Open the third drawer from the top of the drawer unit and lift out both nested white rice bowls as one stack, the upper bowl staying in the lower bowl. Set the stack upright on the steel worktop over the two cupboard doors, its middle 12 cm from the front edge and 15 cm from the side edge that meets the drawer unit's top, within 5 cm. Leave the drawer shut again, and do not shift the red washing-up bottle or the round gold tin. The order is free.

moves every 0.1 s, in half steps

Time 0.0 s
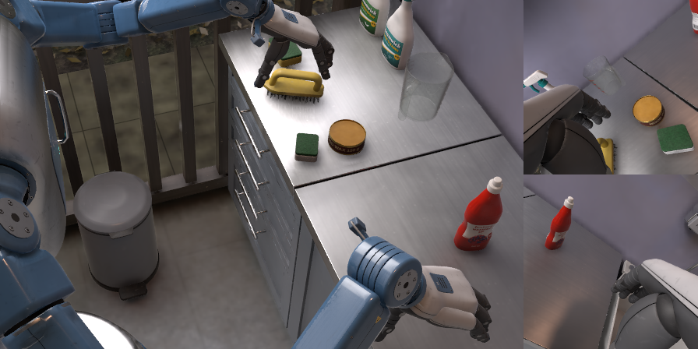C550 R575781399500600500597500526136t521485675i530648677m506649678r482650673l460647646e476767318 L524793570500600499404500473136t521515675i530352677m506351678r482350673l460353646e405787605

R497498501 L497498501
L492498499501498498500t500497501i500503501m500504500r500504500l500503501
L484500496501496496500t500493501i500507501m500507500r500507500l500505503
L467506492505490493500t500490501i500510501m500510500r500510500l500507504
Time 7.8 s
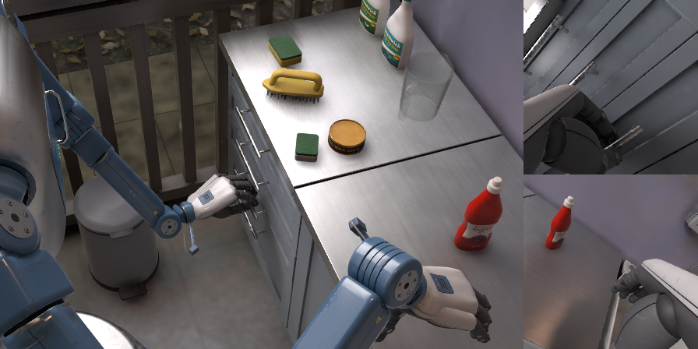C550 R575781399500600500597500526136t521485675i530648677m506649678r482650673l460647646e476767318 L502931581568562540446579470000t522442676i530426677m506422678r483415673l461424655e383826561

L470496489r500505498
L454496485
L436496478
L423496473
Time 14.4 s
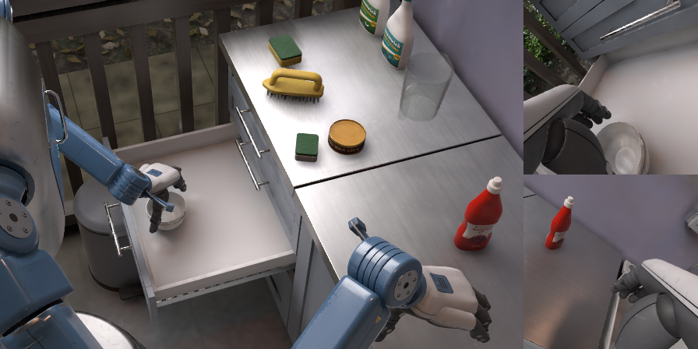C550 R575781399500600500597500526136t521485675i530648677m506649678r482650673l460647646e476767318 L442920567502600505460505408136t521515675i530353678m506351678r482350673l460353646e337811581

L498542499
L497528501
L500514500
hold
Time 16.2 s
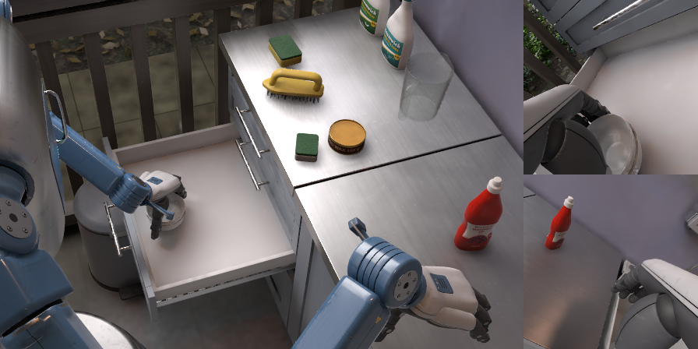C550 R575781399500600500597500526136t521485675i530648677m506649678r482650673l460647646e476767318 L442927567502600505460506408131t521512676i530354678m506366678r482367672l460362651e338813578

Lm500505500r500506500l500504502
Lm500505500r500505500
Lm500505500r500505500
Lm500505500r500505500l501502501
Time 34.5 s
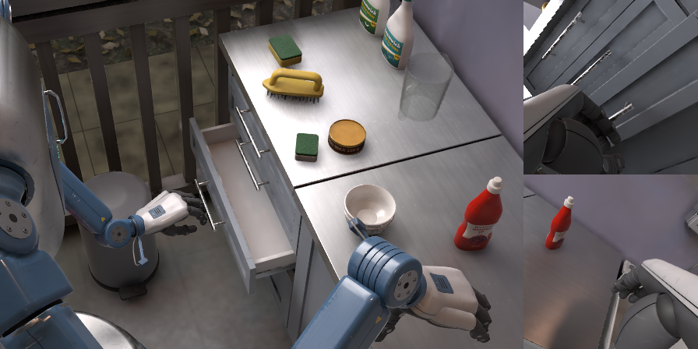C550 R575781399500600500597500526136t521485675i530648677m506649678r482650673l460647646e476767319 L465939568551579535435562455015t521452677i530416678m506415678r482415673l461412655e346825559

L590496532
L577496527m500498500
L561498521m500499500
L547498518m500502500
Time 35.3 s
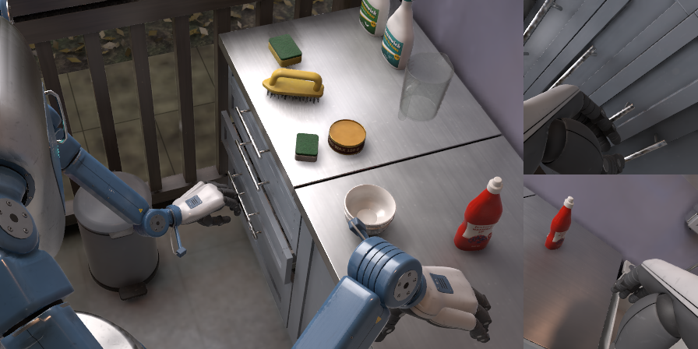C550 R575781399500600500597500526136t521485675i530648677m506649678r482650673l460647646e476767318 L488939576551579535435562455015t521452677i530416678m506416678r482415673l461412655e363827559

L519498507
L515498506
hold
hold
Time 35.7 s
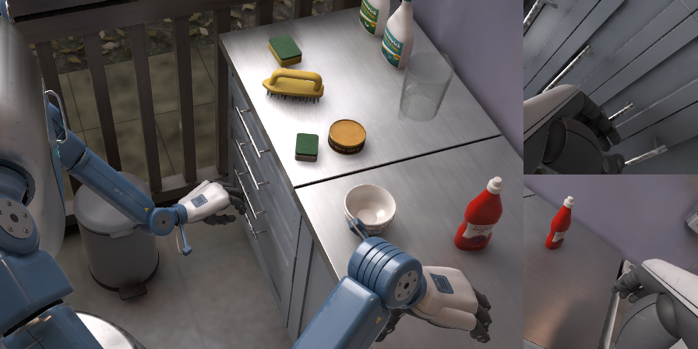C550 R575781399500600500597500526136t521485675i530648677m506649678r482650673l460647646e476767318 L491939577551579535435561455015t521452677i530416678m506415678r482415673l461412655e366828558

L497498501
L499498502
hold
hold
hold
L500498500
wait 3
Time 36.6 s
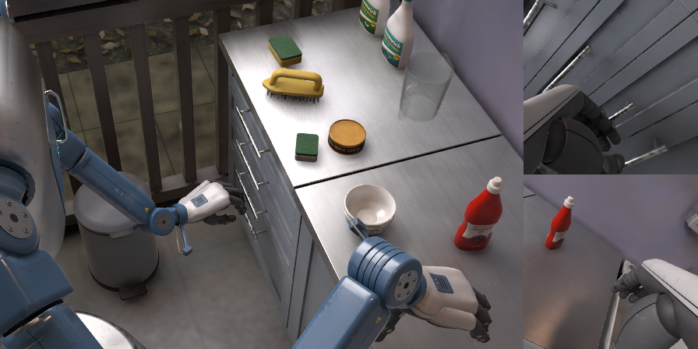C550 R575781399500600500597500526136t521485675i530648677m506649678r482650673l460647646e476767318 L491939577551579535435562455015t521452677i530416678m506415678r482415673l461412655e366828558

L493494497t500503500i500497500m500497500r500497500l500497500
L483488494t500507500i500493500m500493500r500493500l500493500
L468476490t500510500i500490500m500490500r500490500l500490500
L453466484t500511500i500489500m500489500r500489500l500489500
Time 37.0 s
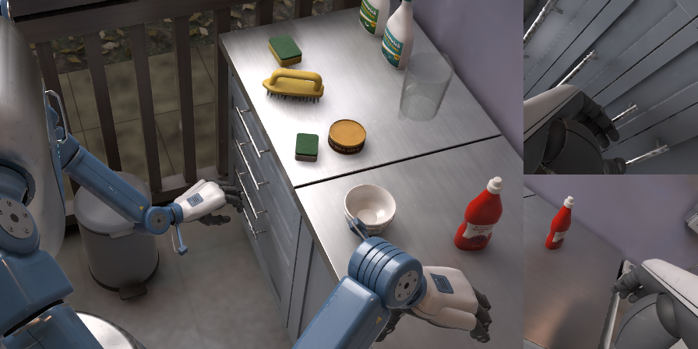C550 R575781399499600500597500526136t521485675i530648677m506649678r482650673l460647646e476767318 L487936575550579535435561455031t521460677i530407678m506407678r482407673l461404655e361827559

L436454478t500511500i500489500m500489500r500489500l500489500
L424446475t500511500i500489500m500489500r500489500l500489500
L418442473t500511500i500489500m500489500r500489500l500489500e415470527
L421442472t500511500i500489500m500489500r500489500l500489500e422468526
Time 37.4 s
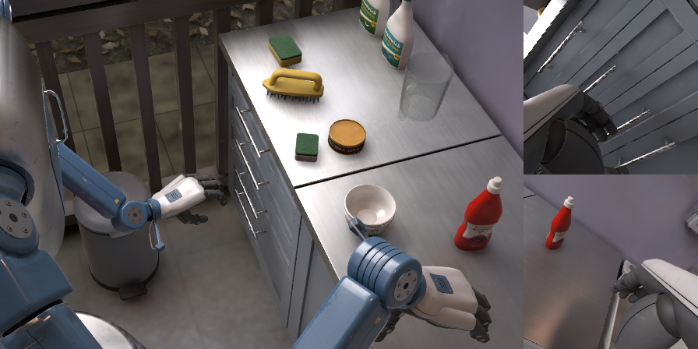C550 R575781399500600500597500526136t521485675i530648677m506649678r482650673l460647646e476767318 L472925570550579535435561455059t521473677i530393678m506393678r482392673l461389655e344822564

L430450476t500511500i500489500m500489500r500489500l500491500e435472520
L443460481t501512500i500489500m500489500r500489500l501494500e447478514
L462472488t501512500i500489500m500489500r500489500l501493500e466484511
L477482493t500512500i500489500m500489500r500489500l501492500
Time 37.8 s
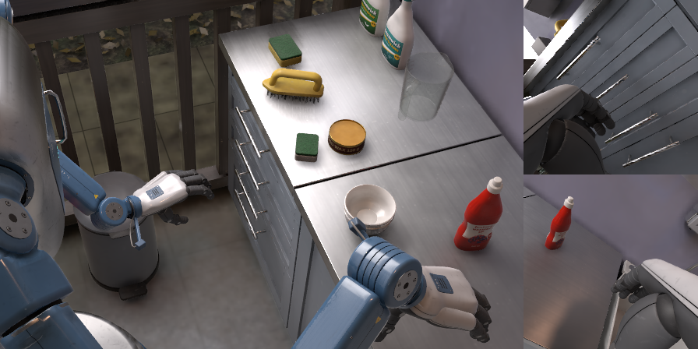C550 R575781399500600500597500526136t521485675i530648677m506649678r482650673l460647646e476767319 L462917566550579535435561455087t522488677i530379678m505379678r482378673l462379655e332817568

L488492498t500511500i500489500m500489500r500489500l500491499
L496496500t500511500i500489500m500489500r500489500l500492498
Lt500511500i500490500m500490500r500489500l499488495
Lt500511500i500490500m500490500r500490500l499488495
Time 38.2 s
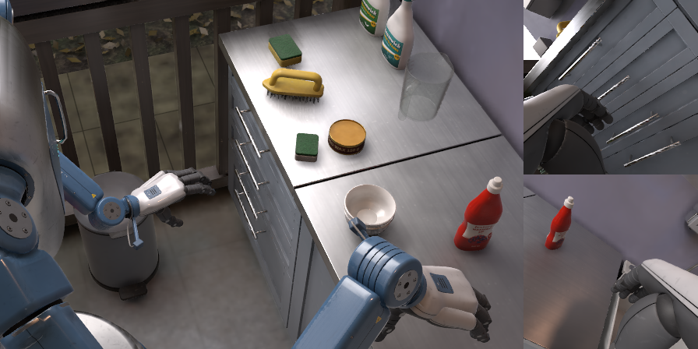C550 R575781399500600500597500526136t521485675i530648677m506649678r482650673l460647646e476767319 L461916566551579535435562455115t521502677i530365678m505365678r482364673l461367653e331816568

Lt500511500m500489500r500490500l499490496
Lt500510499i500490500m500489500r500490500l499488494
Lt500508498i500492499m500491500r500491500l499491495
Li500493499
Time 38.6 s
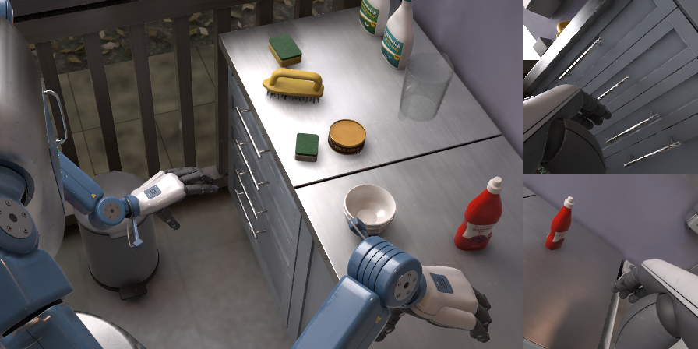C550 R575781399500600500597500526136t521485675i530648677m506649678r482650673l460647646e476767319 L461916566551579535435562455136t521513676i530354678m505353678r482353673l460355647e331816568

Ll500498499
hold
hold
hold
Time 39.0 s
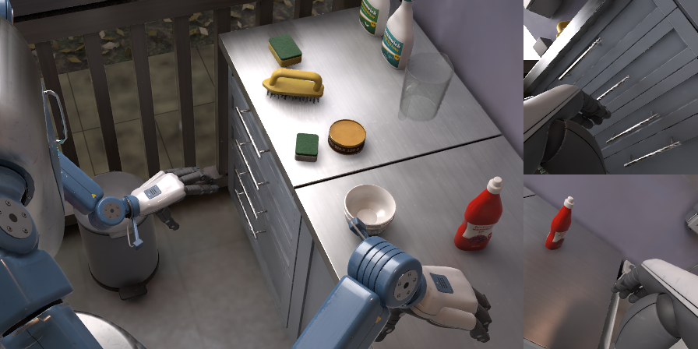C550 R575781399500600500597500526136t521485675i530648677m506649678r482650673l460647646e476767319 L461916566551579535435562455136t521515675i530352677m505351678r482350673l460353646e331816568

hold
hold
hold
hold
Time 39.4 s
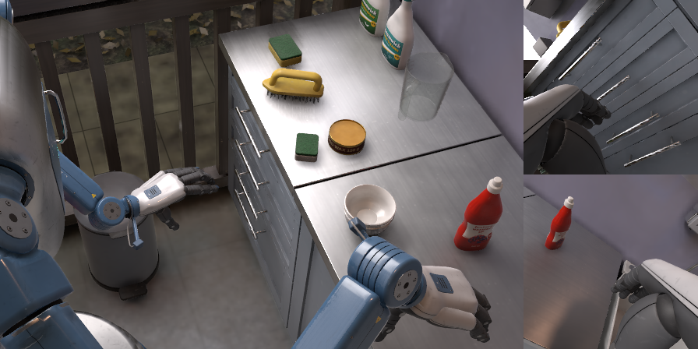C550 R575781399500600500597500526136t521485675i530648677m506649678r482650673l460647646e476767319 L461916566551579535435562455136t521515675i530352677m505351678r482350673l460353646e331816568

hold
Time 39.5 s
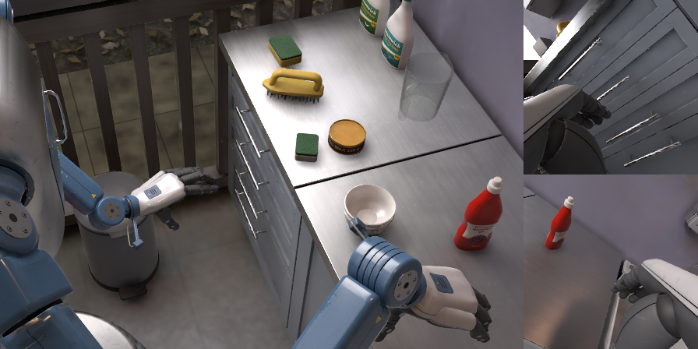C550 R575781399500600500597500526136t521485675i530648677m506649678r482650673l460647646e476767319 L461916566551579535435562455136t521515675i530352677m505351678r482350673l460353646e331816568

hold
hold
hold
hold
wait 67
done
